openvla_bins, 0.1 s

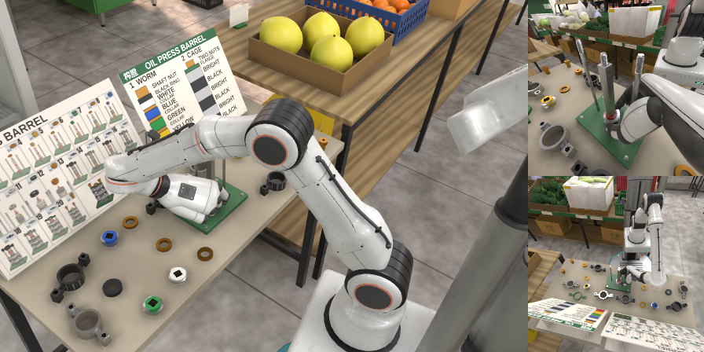R -146 59 1290, 10 22 97, 97 21 -15, 20, tips 21 39 176, 21 97 178, 9 65 89, -15 61 80, -31 60 72. Base. Camera 959, 6 -74 -67

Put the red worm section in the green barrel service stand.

128 128 128 128 128 128 43 129 126 128 128 130 127 128 128 128 128 128 128 128 128 128 128 128 128
